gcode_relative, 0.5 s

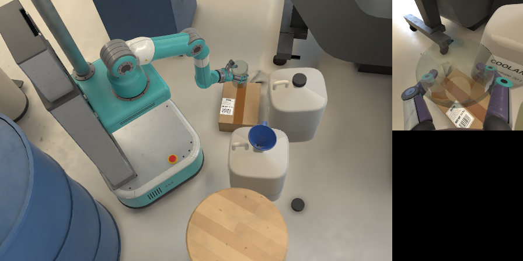R 561 -7 336, 87 -1 -50, -1 -100 0, 67, tips 0 -42 122, 10 38 123, -10 40 123. Camera -82 -907 1857, 17 44 -88, 83 -54 -11

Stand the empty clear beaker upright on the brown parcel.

G91 G1 X-0.1 Y0.0 Z-45.2 A0.0 B0.0 C0.0 S51.9
